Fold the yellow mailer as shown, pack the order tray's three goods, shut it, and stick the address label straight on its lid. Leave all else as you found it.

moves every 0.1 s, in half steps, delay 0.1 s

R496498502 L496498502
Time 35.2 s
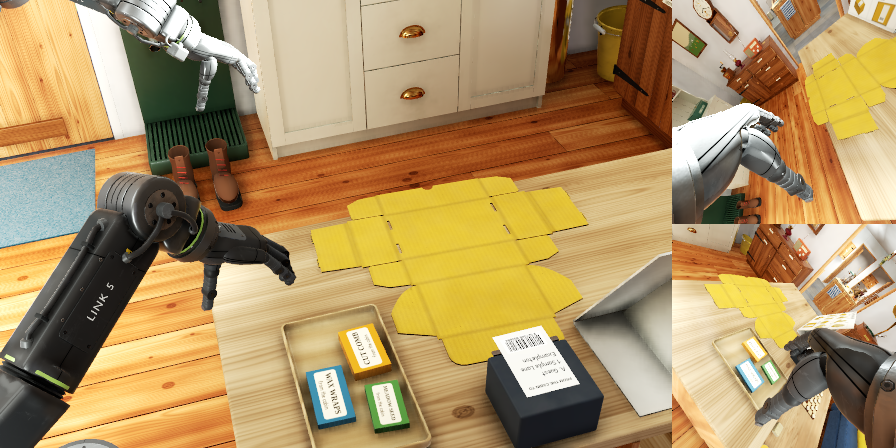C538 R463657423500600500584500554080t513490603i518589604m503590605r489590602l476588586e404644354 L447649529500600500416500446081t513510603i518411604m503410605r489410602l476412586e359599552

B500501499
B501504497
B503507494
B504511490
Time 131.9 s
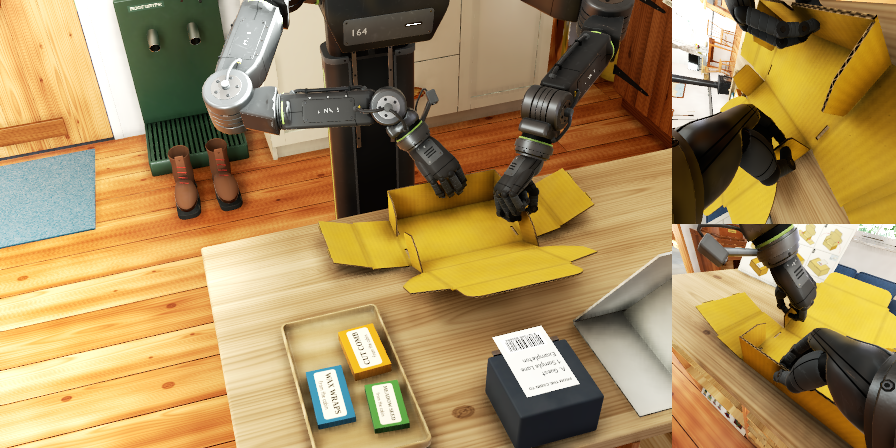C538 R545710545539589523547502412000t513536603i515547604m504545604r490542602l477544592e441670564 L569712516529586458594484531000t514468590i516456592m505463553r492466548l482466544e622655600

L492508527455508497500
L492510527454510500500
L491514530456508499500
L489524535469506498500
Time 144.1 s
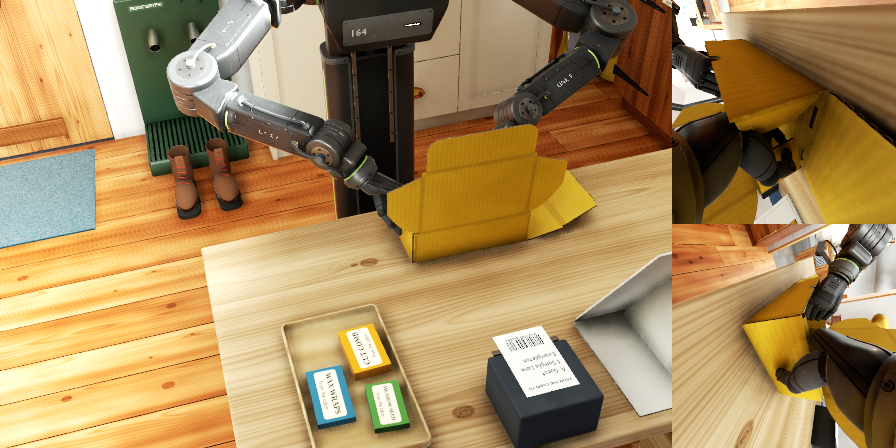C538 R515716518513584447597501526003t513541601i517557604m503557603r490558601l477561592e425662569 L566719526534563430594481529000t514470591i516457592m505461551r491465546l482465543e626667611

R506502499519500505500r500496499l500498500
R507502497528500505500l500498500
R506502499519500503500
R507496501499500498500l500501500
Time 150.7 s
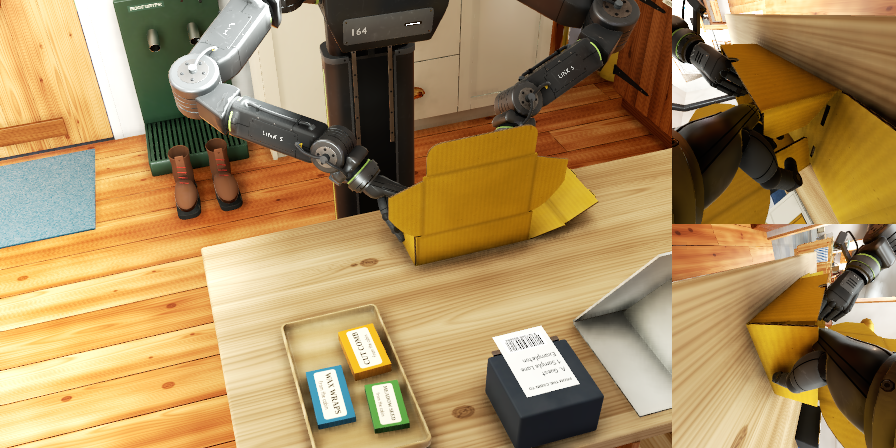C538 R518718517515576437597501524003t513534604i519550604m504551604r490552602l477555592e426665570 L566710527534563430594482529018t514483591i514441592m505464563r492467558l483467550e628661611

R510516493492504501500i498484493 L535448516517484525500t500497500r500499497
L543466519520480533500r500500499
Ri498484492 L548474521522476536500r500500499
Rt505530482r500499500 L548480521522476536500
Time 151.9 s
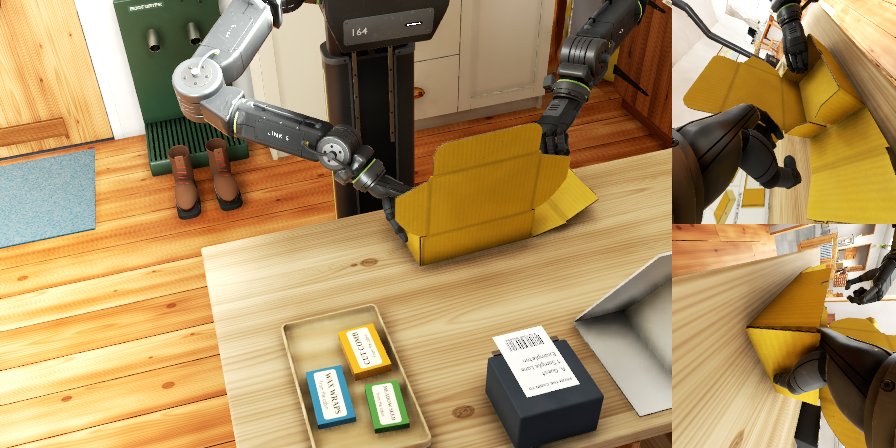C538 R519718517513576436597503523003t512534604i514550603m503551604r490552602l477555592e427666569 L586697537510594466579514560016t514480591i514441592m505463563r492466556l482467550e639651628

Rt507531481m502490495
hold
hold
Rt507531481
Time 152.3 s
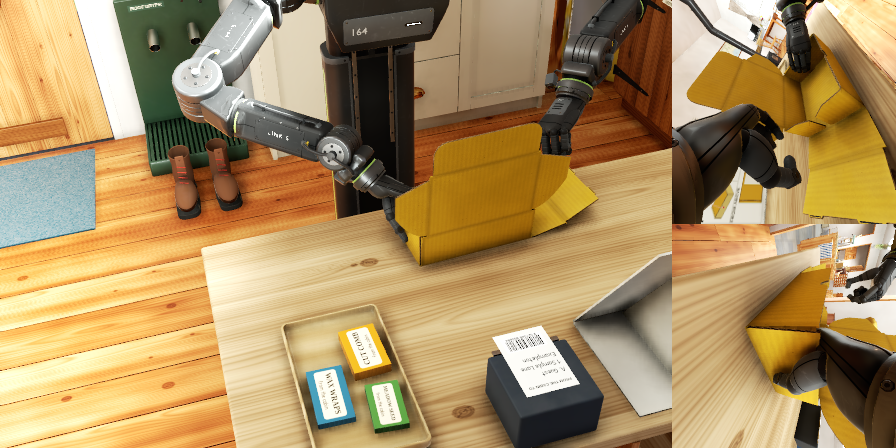C538 R519718517513575436597503523003t512534604i514549603m505551604r489553602l477555592e427666569 L586697537510594467578514561016t514480591i514441592m505463563r492466556l482467550e639651628

Ri502483492
L499502498
Rt507531480
hold
Ri502482491m499490495
Rt507531481i502482492
R499514498
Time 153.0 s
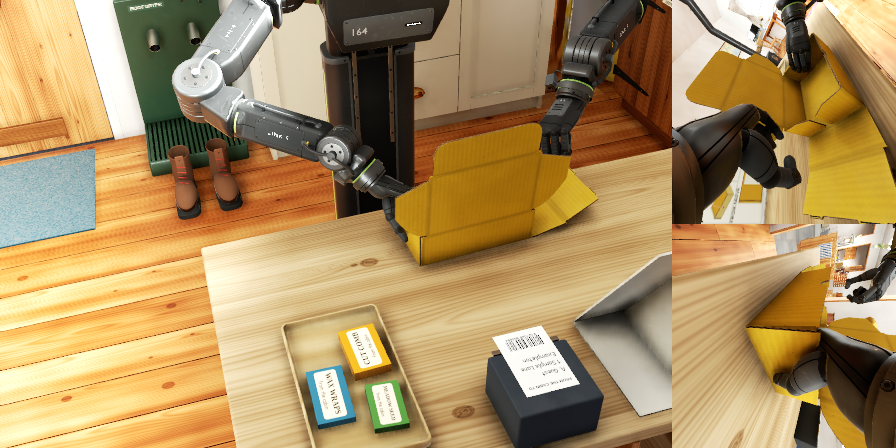C538 R519718517513575435597503523003t513534603i519549603m504550604r489553602l477555592e427666569 L586697537510594467578514561016t514480591i514441592m505463563r492466556l482467550e639651627

hold
Ri495483491 Lt500501501i500499502m500500501
Rt505531482 Lt500506508i499492509m499499511r500500503l500501501
Ri495482491m500490496 Lt500517513i501481513m499488529r499497524l501502513
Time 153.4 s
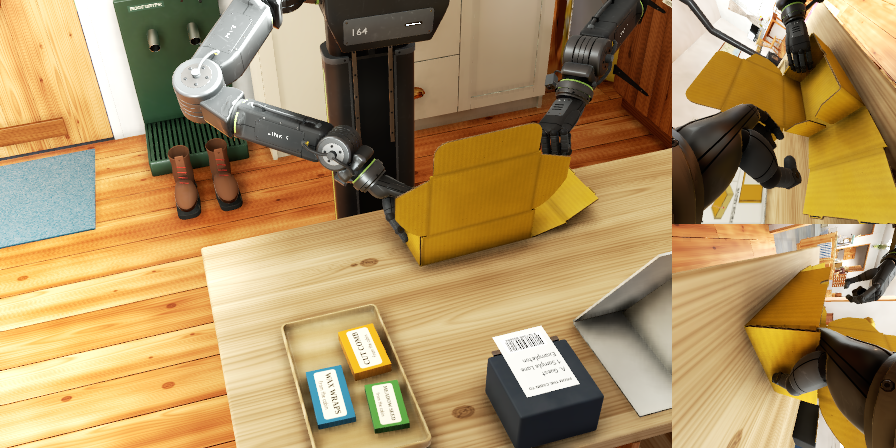C538 R519718517513575435597503523003t513534603i521549603m504550603r489553602l477555592e427667570 L586697537510594467578514561019t514482593i514438596m505464566r492467556l482467550e639651627

Lt500524511i502475509m498463539r498474544l499491533
Rt505530483 Lt499522504i504481502m499455528r498452541l494463538
Li502491499m499464511r499454521l493448521
Lt499507499i502497499m500481501r500472503l494459503
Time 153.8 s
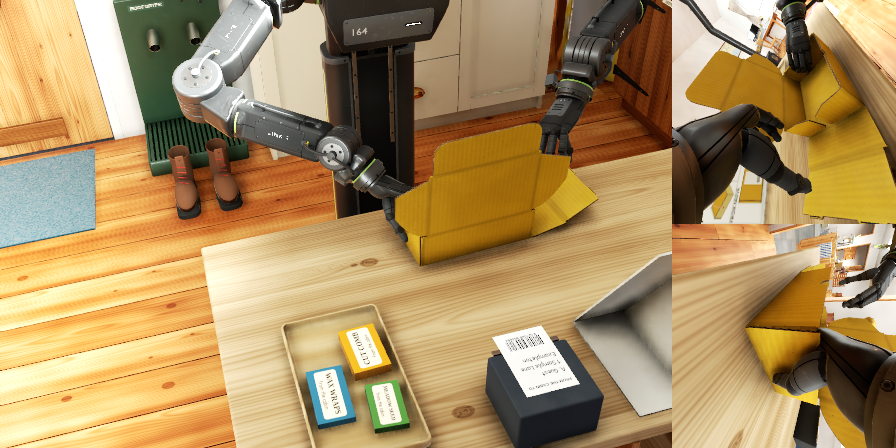C538 R519718517513575435597503523003t512534604i519549603m503550604r489553602l477555592e427666570 L586697537510594467578514561079t513508604i517412604m503421605r490425605l478435592e639651627

Lm500490500r500485497l500480496
Lr500491498l501493497
Li500499500l501496498
Rt503514495i499495499m501497500r500497500l500496500 L503502501502498504500t500497501i500508501m500504500r500503500l500502501
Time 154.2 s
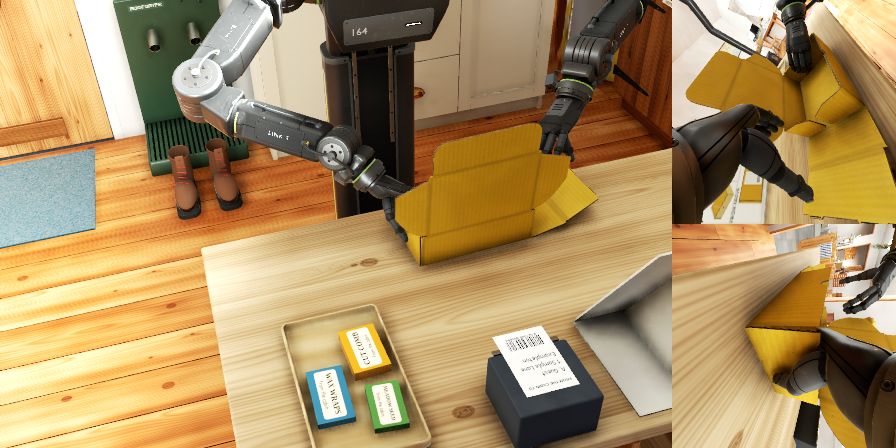C538 R519718517513575435597503523003t512534604i519549603m503550604r489553602l477555592e427666570 L586697537510594467578514561081t513511603i518411604m503411605r490411602l477416588e639651627

Rt502513496i499497500m501498500r500496500l500495500 L514504507507490510500t500491501i500514501m500510500r500510500l500507503
Rt502518493i499495499m500497499r500496500 L527506512512482519500t500489501i500514501m500512500r500512500l500509504
Rt503520491r501496499 L537508515517476525500t500488500i500512500m500512500r500511500l500508503
Rr501496498l501498499 L542510517519472529500t499488500i500505500m500512500r500512500l500509501
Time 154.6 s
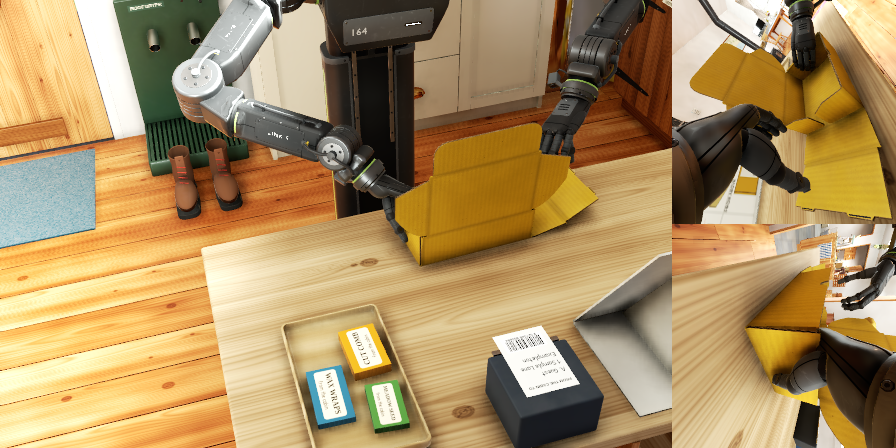C538 R519718517513575435597503523004t512533604i518550604m503551604r489551603l476551592e427666570 L590698539504596473572517568061t513499604i518427605m503424605r490423602l477424591e640651630

L542510517519472529500t499494500i500504500m500505500r500505500
Ri499494498 L542510517518472527500t500494500i500503500m500505500r500505500l500503500
L540510518518472527500t500499500i500501500m500501500
L543510519519472529500t501493500i500504500m500503500
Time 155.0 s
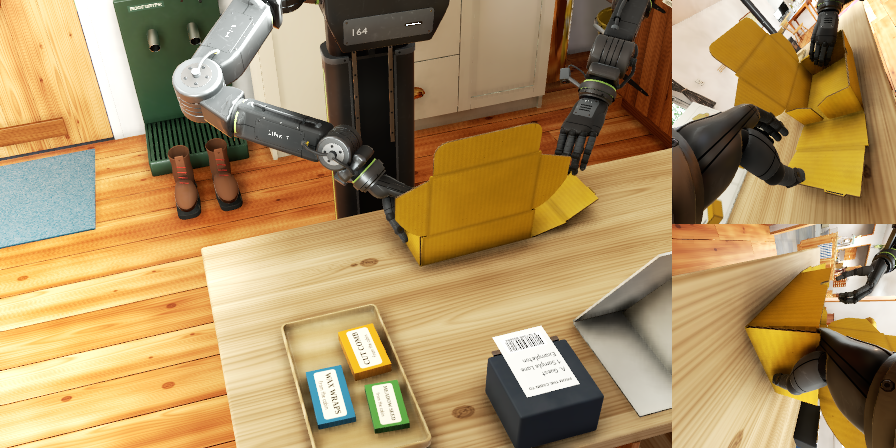C538 R519718517513575435597503523004t512533604i517550604m503551604r490551602l477551591e427666569 L596700542491598483556519581048t513491604i518432605m503431605r490431602l477430592e641651635

L543512519519472529500t500498500i500501500m500501500
L543510519519472529500t500493500i500504500m500502500
L543512519520472526500t500501500i500499500m500501500
L543512519520472526500m500500499
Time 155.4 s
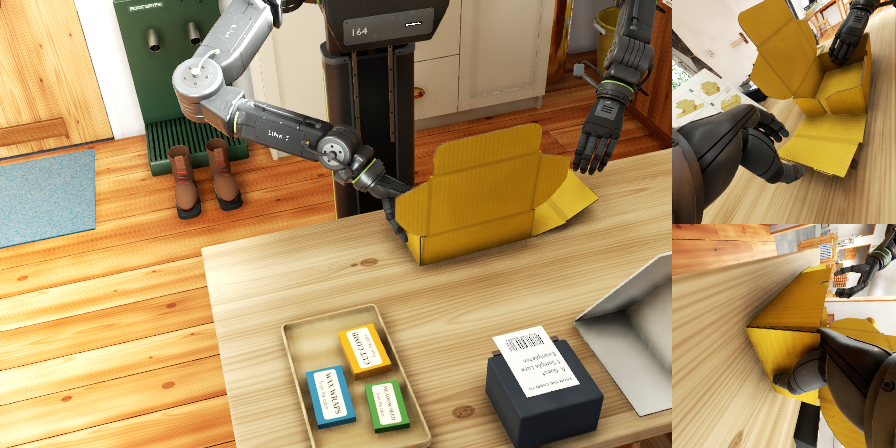C538 R519718517513575436597503523004t512533604i517550604m503551604r490551602l477551591e427666569 L603702545477597491539518590041t513487605i517434605m503433605r490431602l477430592e642651640

L543512519519472529500m500499500
L538510517517474525500t500501500
L527506512512482517500
hold
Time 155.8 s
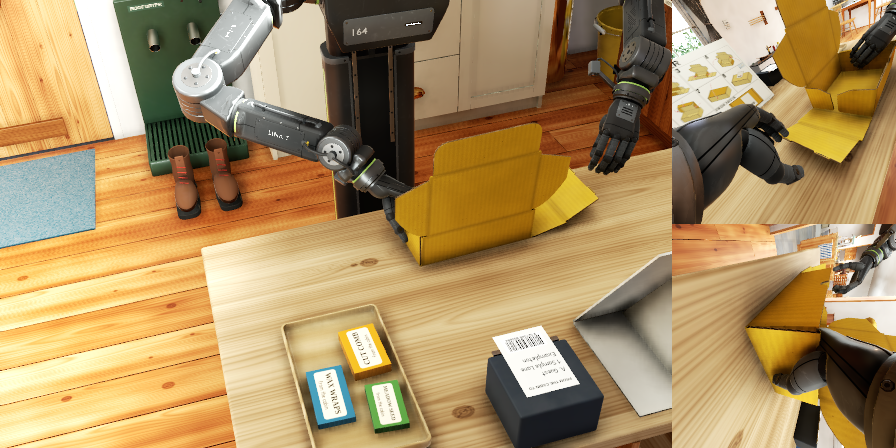C538 R519718517513575435597503523004t512533604i517550604m503551604r490551602l477551591e427666569 L609703548464593496524513596044t513489605i518433605m503432605r490431602l477430592e642650643

hold
hold
hold
L497528503500498500500
L495556504
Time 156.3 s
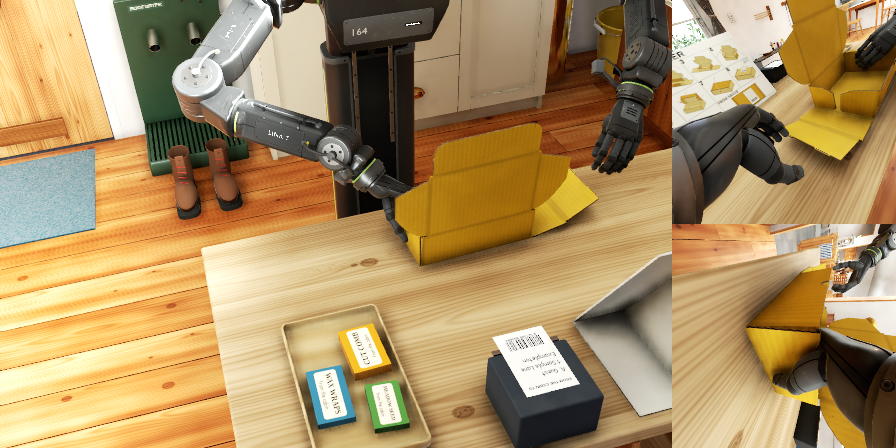C538 R519718517513575435597503523004t512533604i517550604m503551604r490551602l477551591e427666569 L610703549463593496521512597044t513489605i518433605m503432605r490431602l477430592e643651644

L490574507499496503500
L482574503498496505500
L467552499493494509500e496516491
L455526491490494513500
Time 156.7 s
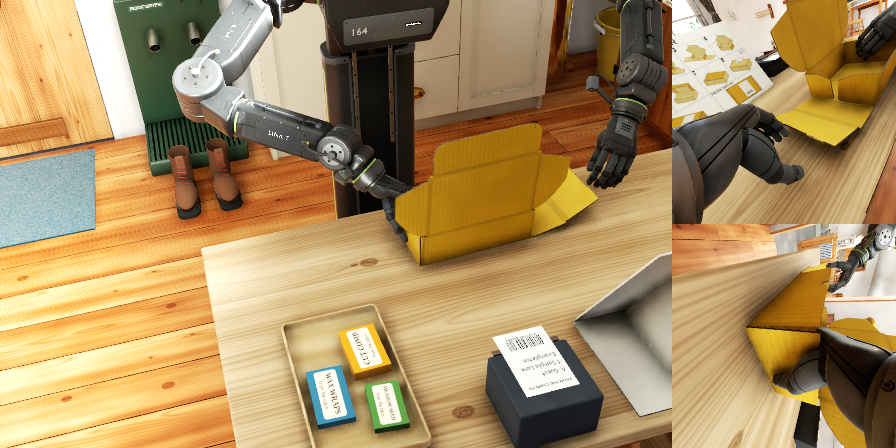C538 R519718517513575435597503523004t512533604i517550604m503551604r490551602l477551591e427666569 L608715550461592495519513597044t513489605i518433605m503432605r490431602l477430592e642654643

L449494487488496514500
L449472487488498512500
L451454486489500509500
L452444485489504505500
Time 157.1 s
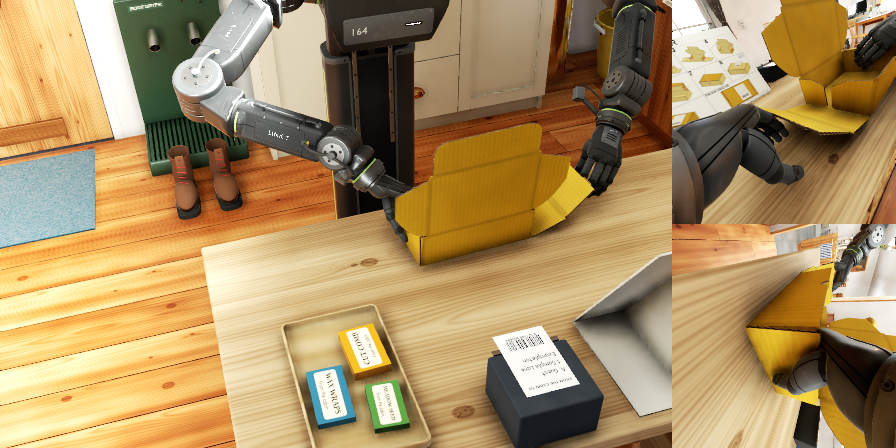C538 R519718517513575435597503523004t512533604i517550604m503551604r490551602l477551591e427666569 L600714547454588488515521597044t513489605i517433605m503432605r490431602l477430592e642655642

L454438483488512498500
L454438483488522492500
L455446480487532486500
Rr500498499l500500501 L456454479485536480500i501500500
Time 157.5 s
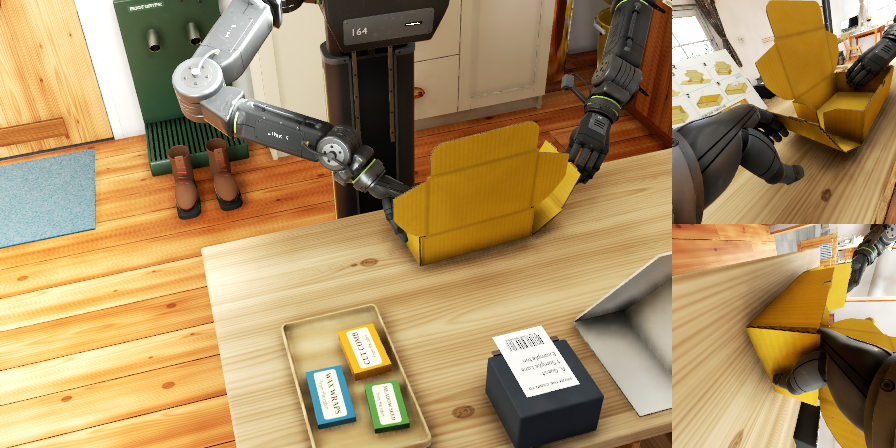C538 R519718517513575435597503523004t512533604i517550604m503551604r490551602l477550591e427666569 L593705545454588486521526594044t513489605i517433605m503432605r490431602l477430592e642653640

L456466479483538477500
L459472481480538474500
Rl500499499 L459478481479538472500
L459480481479536472500i500499500
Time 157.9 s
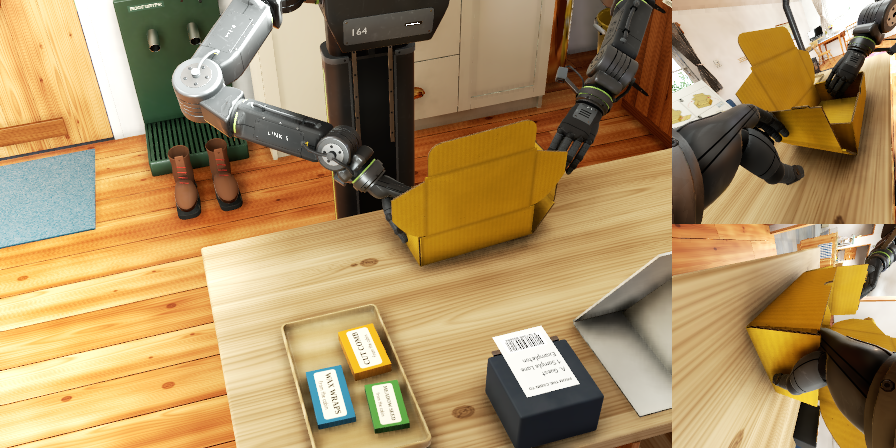C538 R519718517513575435597503523004t512533604i517550604m503551604r489551602l477551592e427667570 L585698541464592486547531583044t513489605i518433605m503432605r490431602l477430592e640654633

L458484479481534471500e487494455
L457488481482534468500i500498500
L459492481482534468500
L459496481481534467500
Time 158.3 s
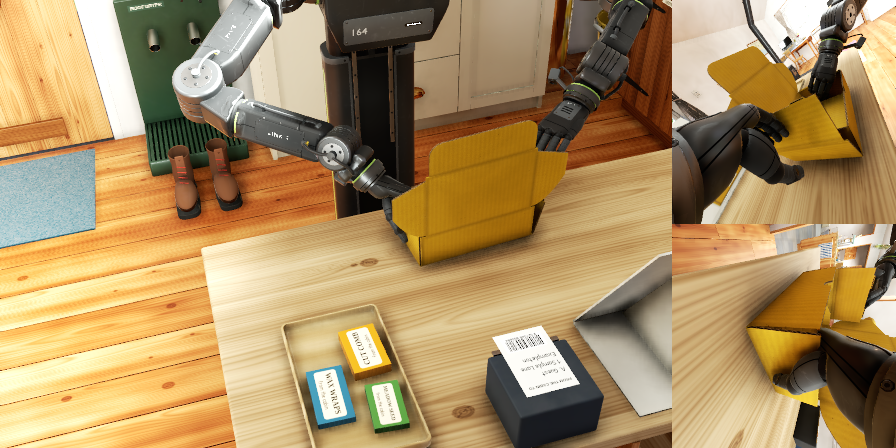C538 R519718517513575435597503523004t512533604i517550604m503551604r489551602l477550591e427667570 L579696538477596481568529567044t513489605i518433605m503432605r490431602l477430592e638653625

L459500481481532467500i500498500
L460502482481530467500
L464506483481530465500
L467510484481528465500i501497500
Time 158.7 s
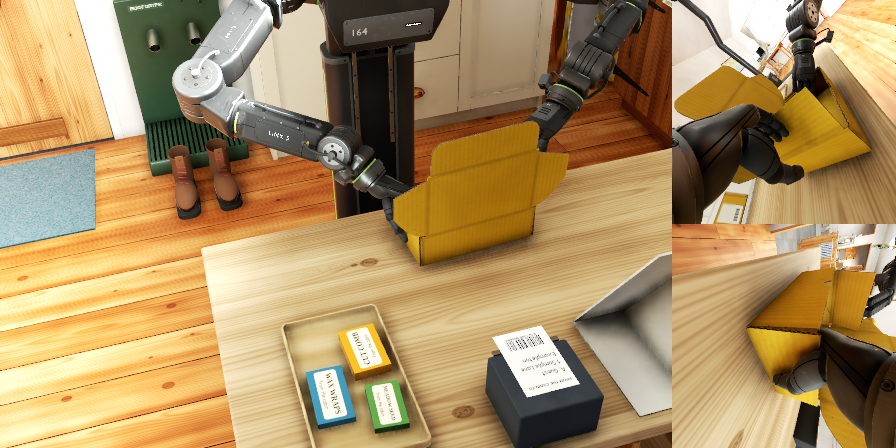C538 R519718517513575435597503523004t512533604i517550604m503551604r489551602l477550591e427667570 L573696534492596474584521550044t513489605i517434605m503432605r490431602l477430592e634653618

L470516487478526464500i501495500
L473522488476524465500i501494500
L474530489472522466500i500493501
L479540492469520468500i500493501
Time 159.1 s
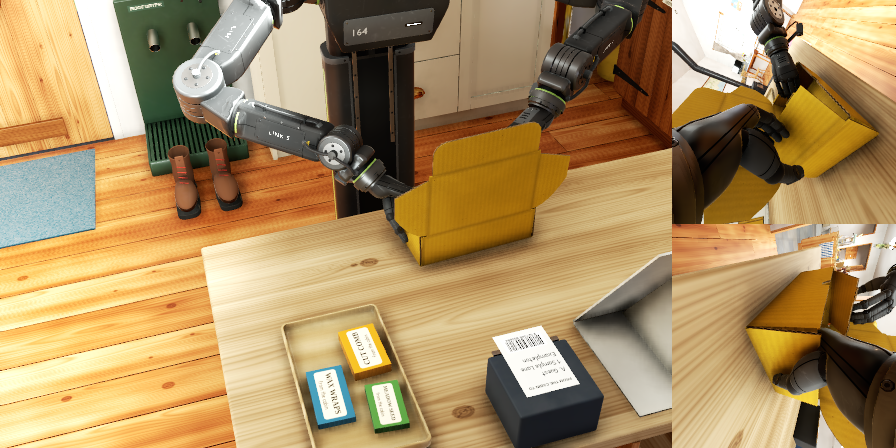C538 R519718517512575435597504523004t512533604i517550604m503551604r489551602l477550591e427667570 L569698532507592461594508535044t513489605i518434605m503432605r490431602l477430592e632653613

L485554496466514471500
L493564499464510476500
L502564506
L508560509491500495500
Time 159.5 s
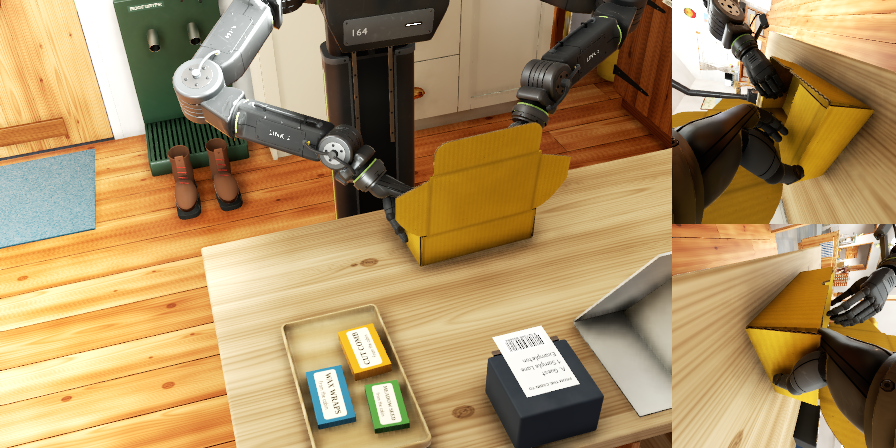C538 R519718517512575435597504522004t512533604i517550604m503551604r489551602l477551591e427667570 L567707530517581443596498526047t513489605i518428606m503432605r490431602l477430592e631658614

L512550512510498504500i501501500e502502504
L513540514525496509500i501502500e500488496
L508524509524498509500i501504500
hold
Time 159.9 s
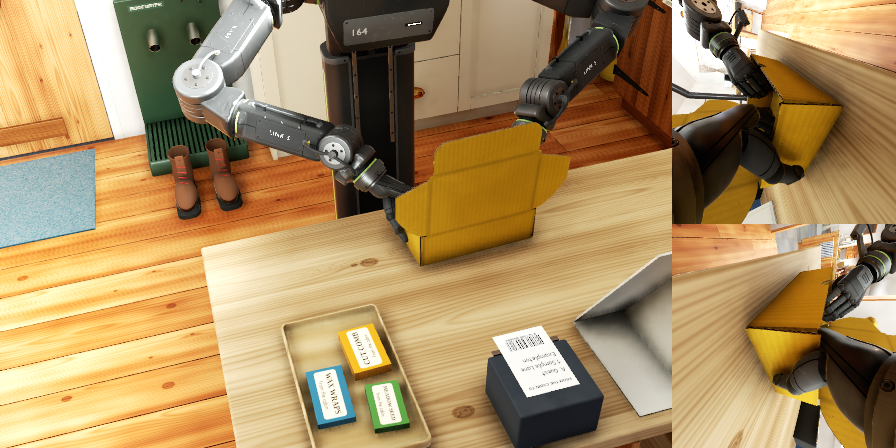C538 R519718517512575435597504522004t512533604i517550604m503551604r489551602l477551591e427667570 L569715532516584448596499527047t513489605i517428605m503432605r490431602l477430592e631658614

L501504502i501505500
hold
L501502502502500499500i500505499
Li500505499
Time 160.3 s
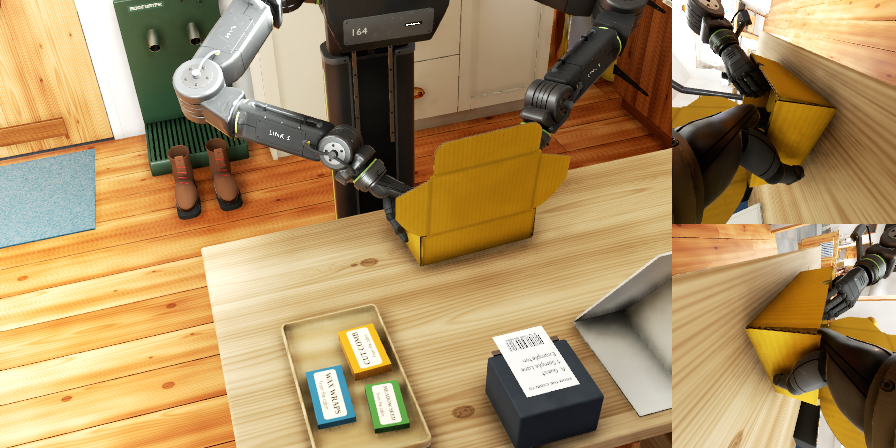C538 R519718517512575435597504522004t512533604i517550604m503551604r489551602l477551591e427667570 L569716533514586452596500527046t513489605i518430605m503432605r490431602l477430592e631658614

hold
Li500504500
hold
Lt500498500i500502500m500502500r500502500l500502500
Lt500495500i500501500m500505500r500505500l500504500
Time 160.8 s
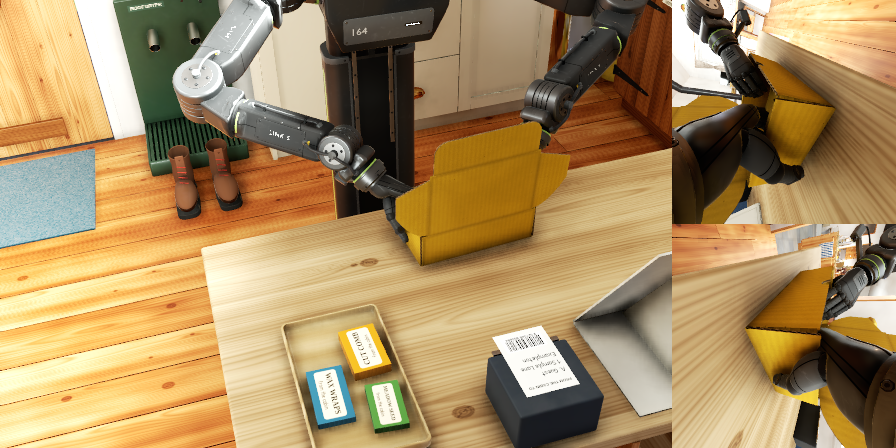C538 R520718517512575435597504523004t512533604i517550604m503551604r489551602l477551591e427667570 L569716533514587452596499527044t513489605i518432605m503432605r490432602l477431592e631658614

Lm500505500r500505500l500504500
L501500502t500496500i500501500m500505500r500505500l500504500
L503500501t500496500m500500499r500505500l500504500
L503500503t500496500r500505500l500504500
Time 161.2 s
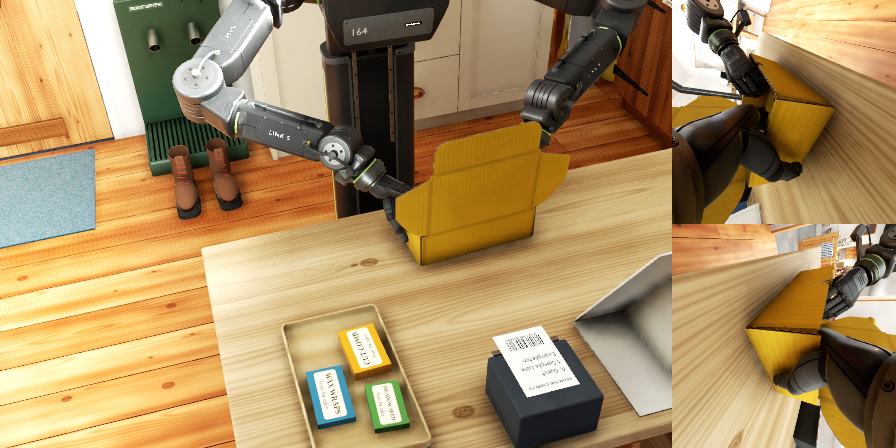C538 R520718517512575435597504523004t512533604i517550604m503551604r489551602l477551591e427667570 L569716533514587452596499527038t513484605i517431605m503435606r490438602l477435592e631658614

Lt500496500r500506500l500505500
L503500503t500496500i500501500r500501500l500505500
L503500501500498500500t500496500m500500501l500505500
L503500501t500496500r500500499l500505500
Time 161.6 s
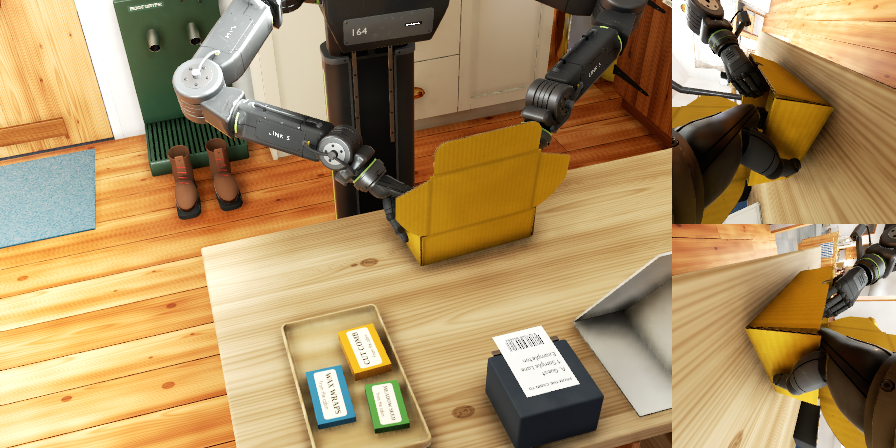C538 R520718517512575435597504523004t512533604i517550604m503551604r489551602l477551591e427667570 L570716533514587452596499527034t513479605i517431605m503434605r490439603l477442592e631658614

Lt500496500l500505500
Lt499496500i500501500l500505500
Lt499496500l500506500
Lt500496500r500501500l501500500
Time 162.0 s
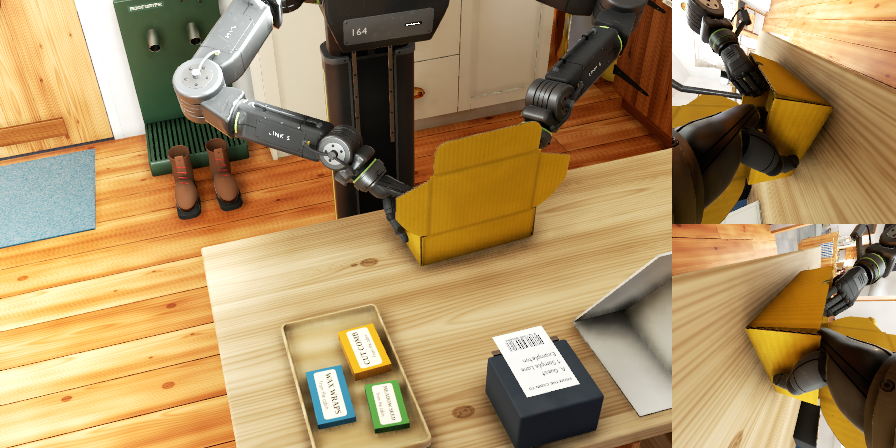C538 R520718517512575435597504523004t512533604i517550604m503551604r489551602l477551591e427667570 L570716534515587452596499528029t512474605i517431605m503434606r489439602l476447592e631658614

Lt500496500
Lt500496500
hold
Lt501487495i500508500m500505499l500491500
Lt504472486i500517498m500510497r500502499
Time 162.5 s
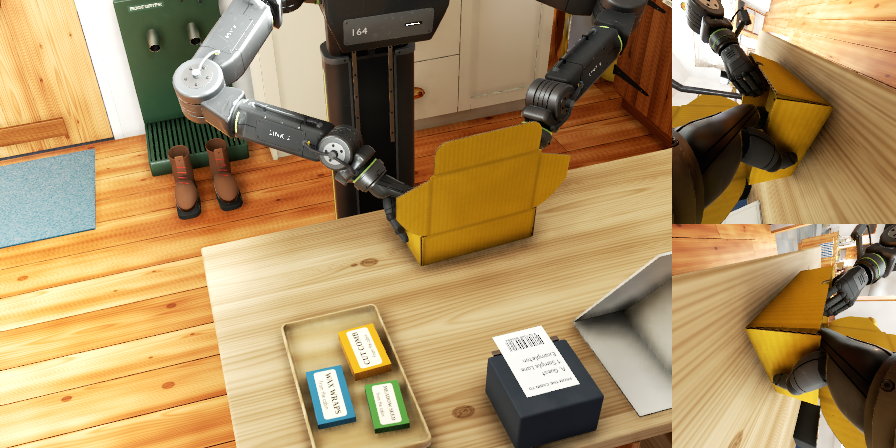C538 R520718517512575435597504523004t512533604i517550604m503551604r489551602l477551591e427667570 L570716534515587452596499528026t513471605i517431605m503434606r489438602l477445592e631658615

L500500500495500498500t506463475i500524495m500514496r500504499
L496498502485500496500t506465477r500502499l500499499
L496498502485500496500t506465477i499522494m501512496r500506499
L496500500500500500500m501511497l500502500
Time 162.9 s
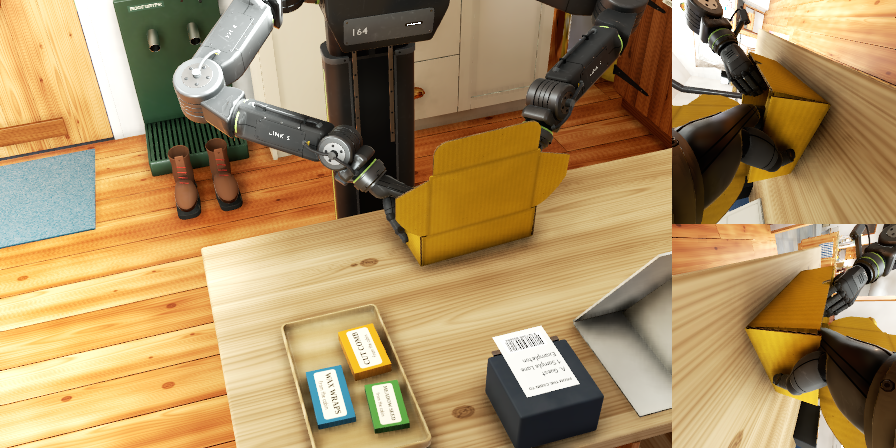C538 R519718517513575435597503523004t512533604i517550604m503551604r489551602l477551591e427667570 L571716534516584448596499528014t513465603i518437605m503439604r489440602l477438592e632659616

L495502498517500504500i499516495r501505499l500502500
L491502495527502508500t506469479i500512497m500507499r501504499l500502500
L490502496523502508500l500502500
L490498498503502503500m500506498l500502500
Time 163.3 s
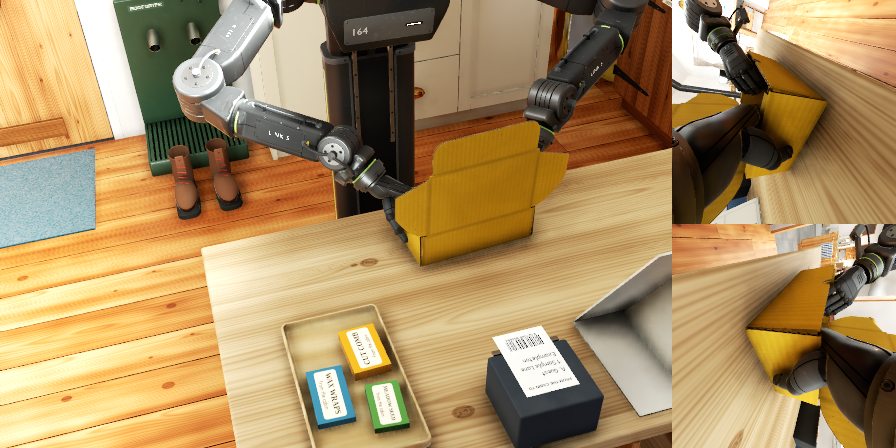C538 R519718517513575435597503523004t512533604i517550604m503551604r489551602l477551591e427667570 L571717534515588456596498528004t513461602i517445604m504445604r490445601l477440592e631657614

L489496500488500498500t506468478r500502500l500502500
Ll500502500
Ll500501500
Lt506469478r500503499
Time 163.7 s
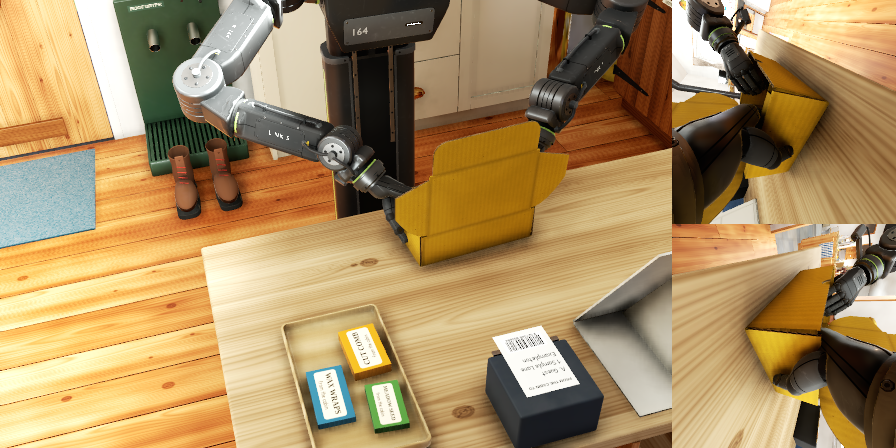C538 R519718517513575435597503523004t511533604i517550604m503551604r489551602l477551591e427667570 L571716534515587453596499528004t513461602i518445604m504445603r490445601l477443592e632657615

Ll500499500
Lm500506497
L490498498497500499500t506469479
L491504495488500497500
L491512493478500494500
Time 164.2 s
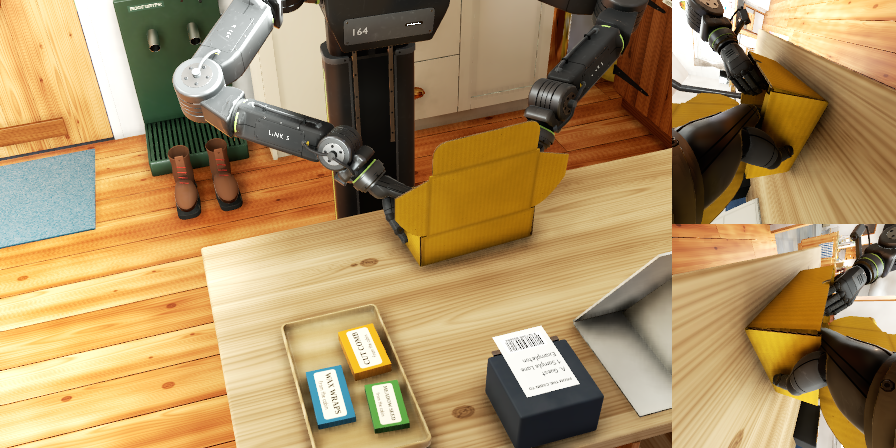C538 R519718517513575435597503523004t511533604i517550604m503551604r489551602l477551591e427667570 L571716534515586452596499528004t513461602i518445604m504445603r490445601l477442592e632658615

L492520491470502491500m500507498
L492522491468502492500l500501500
L492522491475502493500t506468477i499513495m500506498
hold
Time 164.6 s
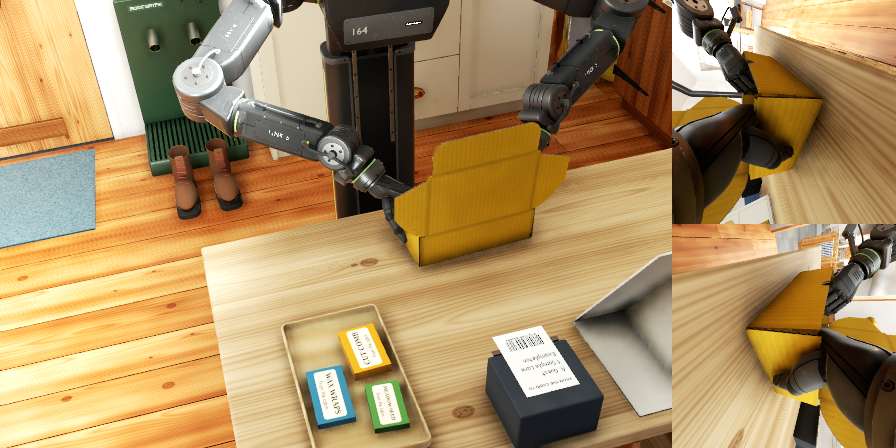C538 R519718517512575435597504522005t511532604i517549604m503550604r489551602l477550591e427667569 L571717533519577439596499529004t513462603i518446604m503446603r490445601l477442592e632662618

Lr500502500l500499500
hold
Lr500501500
Lr500499500
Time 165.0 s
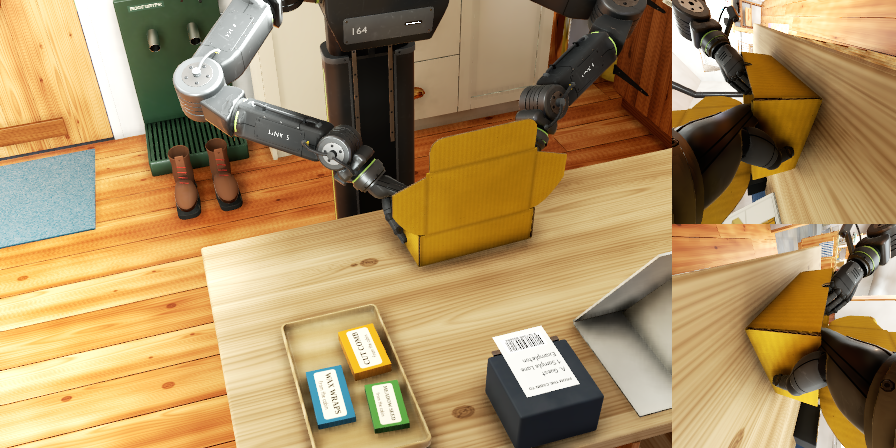C538 R519718517512575435597504522005t511532604i517549604m503550604r489551602l477550591e427667569 L571717533520576439596499529004t513463603i517447603m503446603r490446601l477442592e632662618

L496524491t503479489i500506498m500503499
L493528490t500498499i500501500m500501500r500501500
L493532490t500499500i499500500m500499500r500501500l500501500
Lt501498500i500499500m500499500r500502500l500503500
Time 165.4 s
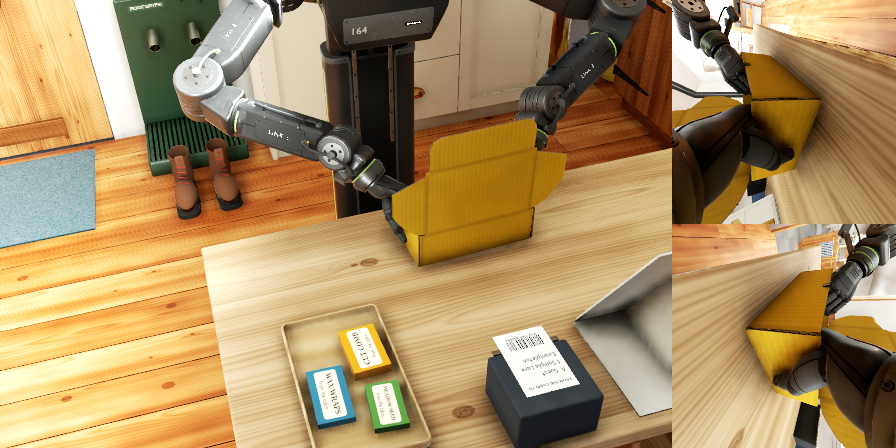C538 R519718517512575435597504522005t511532604i517549604m503550604r489551602l477550591e427667570 L570718532519576438596499528009t512468604i517447603m503446603r490446601l477442592e631663617

Li501500500m500501500r500503500
Li500502500m500503500
Lt502491497i500504500m500504500l500501500
Lt502490497i500504500m500504500
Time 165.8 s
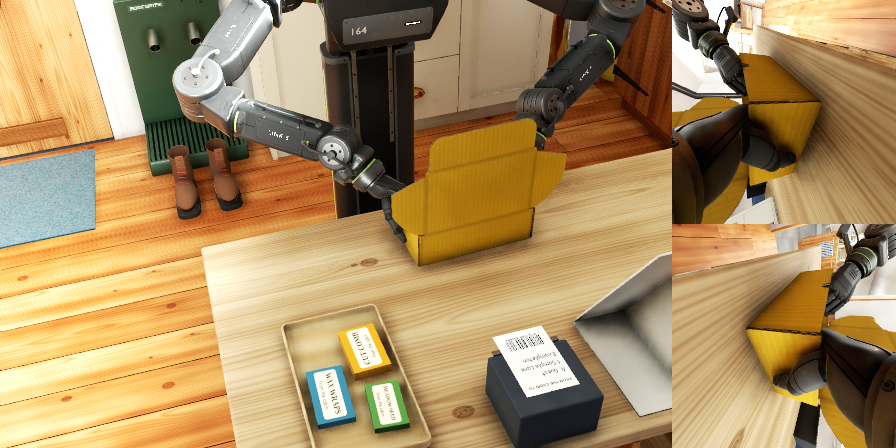C538 R519718517512575435597504522005t511532604i517549604m503550604r489551602l477550591e427667569 L569718532519576438596499528009t511470605i517449603m503448603r490448601l477445592e631663617

Lt503488496i500504500
Rr500499500 Lt503487496
Lt503486495i500503500
Lt503485494i500503499
Rt504523490i500493498m501496499r500498499 Lt502494498i500496501m500499502r500501501l500502500
R503510497t505528486i500491496m501495498r500497499 L503518492492500497500t501498500m500502502r500503501l500505500
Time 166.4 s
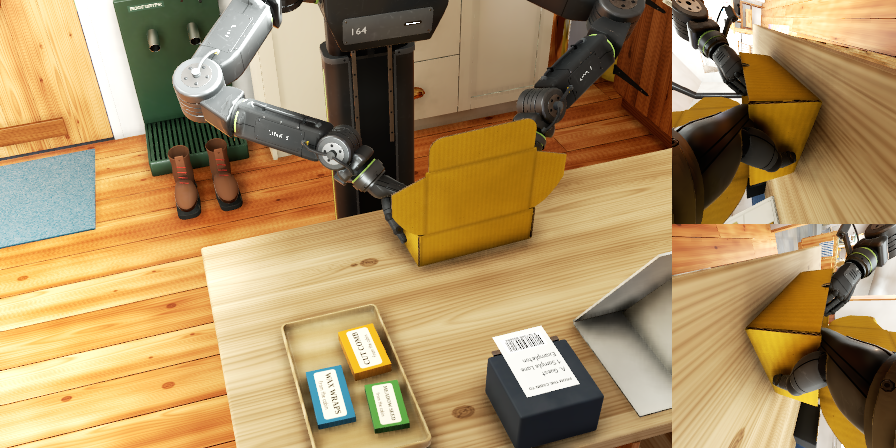C538 R519718517512575435597504522005t511532604i517549604m503550604r489551602l477550591e427667569 L569718532519576438596499528006t511470604i518451604m503450604r490448602l477445592e631663617

R506506493497494499500 L502512490493498494500t501499500i500496501r500504500
R507504491497492499500t505528485i500491496 L502508488493496494500t501499500m500505500r500505500l500505500
R507502491497492497500 L500502489493496494500t501497499m500501499
R496500491 L490500487t501486496i500504499m500502499
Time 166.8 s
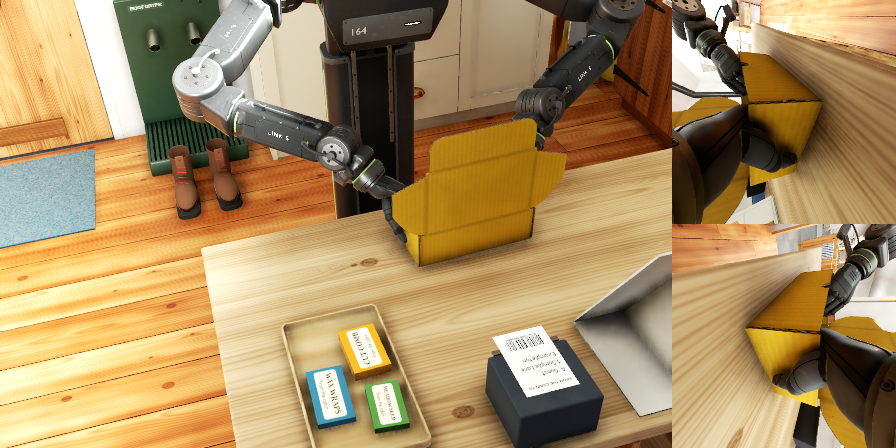C538 R519718516513575435597504524004t512533604i517549604m504550604r489550602l477550591e427666569 L569718531521576438595498530010t512472605i518447605m503453606r490453602l476451592e631664617

R479500492498498496500 L476498484t502475490i500510497m500504498r500503499l501501500e485508480
R459500489498500496500 L455498482495502498500t504468484i499514495m500507496r500505498
R441500490498502496500 L437500479497504499500t504470485i499510496
R431500490499502498500 L427500477497506499500t503470485m501508496r501506497l500501500
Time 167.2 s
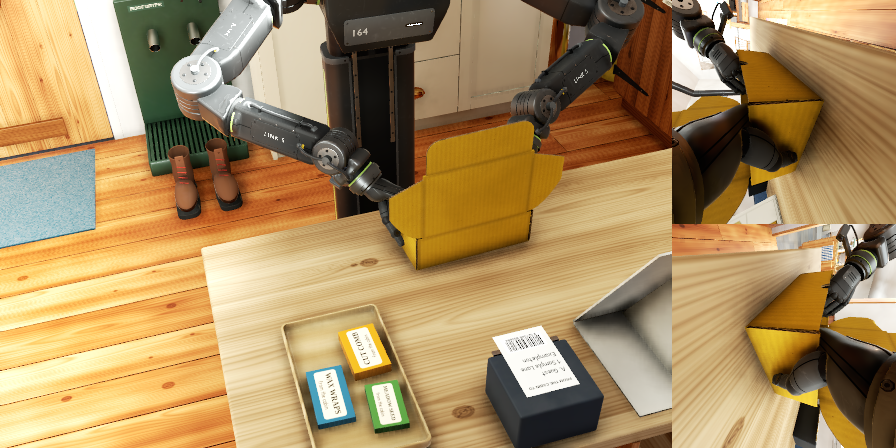C538 R515717514514575435597504524004t512533604i517549604m504550604r489550602l477550591e424664570 L566718529522575438595497530004t513470605i517453603m503453605r489453603l477452592e628665612

R429502491499504498500r501497499 L424500476496506502500
R438502492 L432502479496506502500
R452506494499502498500e472484516 L445504484r501505498
R469506498 L463504490
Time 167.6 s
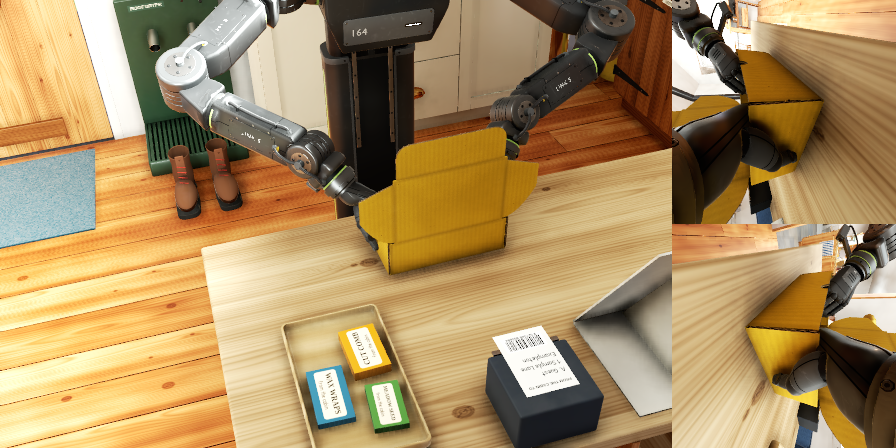C538 R504718512512575435598504521004t512533604i517549604m504550604r490550602l477550591e417661574 L554718525520575437596497527004t513470605i517453603m504453605r490454602l477453592e621668606

L479504496497502499500
L488504498
hold
hold
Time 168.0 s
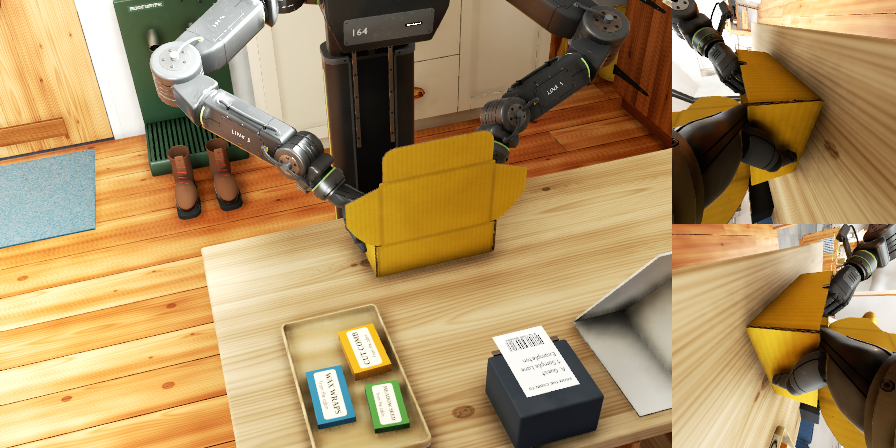C538 R501718511511575435598504521004t512533604i517549604m504550604r490550602l477550591e416660574 L552718524520575437596496526004t513470605i517453603m504453605r490453602l477453592e620668604

R502502499498494496500t503523489i500493497m500496498r500498499 L497506497
R505500496498492494500t501509497i500497499m500498499r500499500 L498508494496498500500t505463478i500512495m500510495r500506497
R506498493499490494500t500499500i500501500m500501500r500501500l500501500 L499510494496496500500t505461476i500513494
R507490495501492493500l500502500 L501512493497496499500
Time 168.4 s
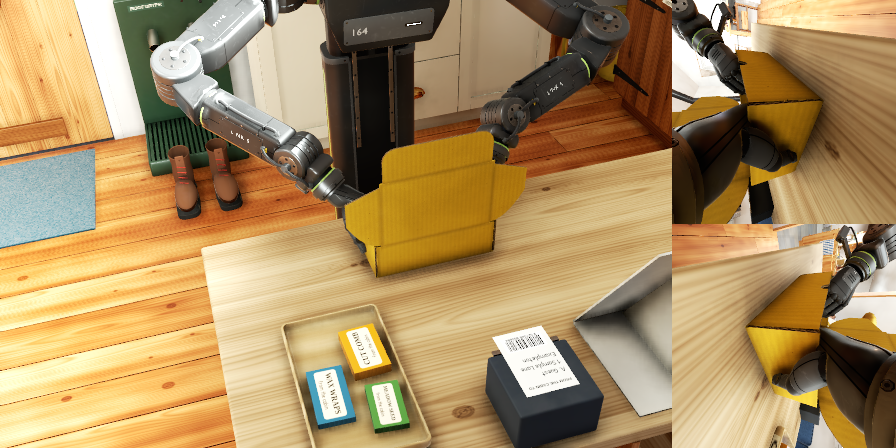C538 R501717511513575435597503522005t513531604i517549604m504550604r490550602l477550591e417659574 L552718524521575437596496527004t513470605i517454603m503454605r490454602l477453592e620669604

R498456512509502492500t499500499i500502500m500503500r500503500l500503500 Lm502510495
R490418528519512488500t499500499i500503500m500503500r500503500l500503500 L502512495
R486400532525522483500t500496499i500506500m500506500r500505500l500506500e463452520
R484404524528528479500t500490500i500508501m500507501r500506500l500508500
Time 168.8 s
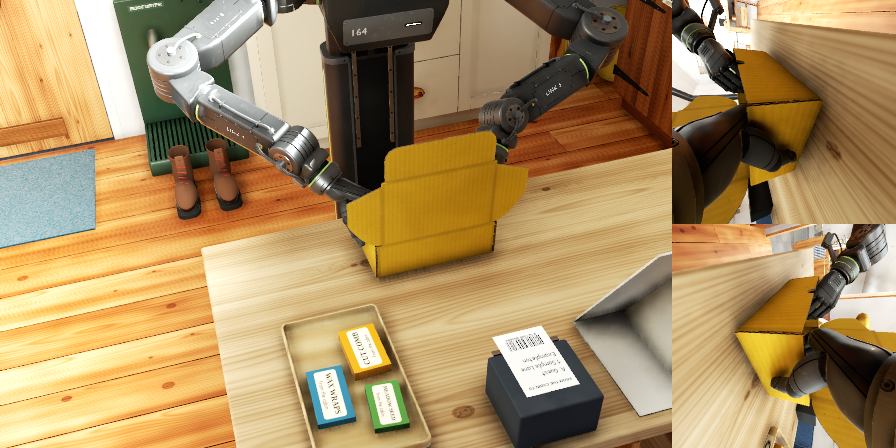C538 R501712512515577438598498522011t512528604i517551604m504552604r490553602l477553591e415657575 L552718523521575438596496528003t513469605i517453603m504453605r489454602l477453592e619669604

R484422509530530479500t500491500m500504501r500505500
R486436497529532477500t500495500i500503501
R487446490527532476500m500501500
R487452486526532474500
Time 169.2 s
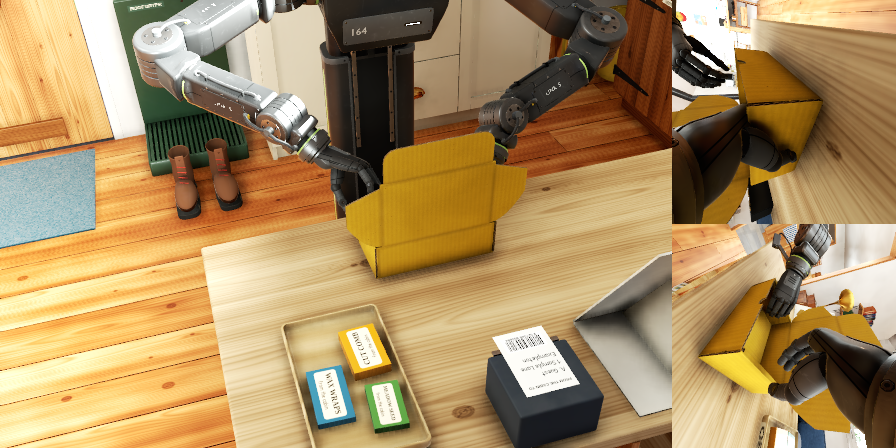C538 R498696515516585451598482501026t512520604i517559605m504558605r490559602l477561591e409650578 L551718523522575438596496528003t513469605i517453603m504453605r489453602l477453592e619669604

R488454483526532474500
R488456483526532474500i501500500
R488456481525532476500
R487456484525532476500
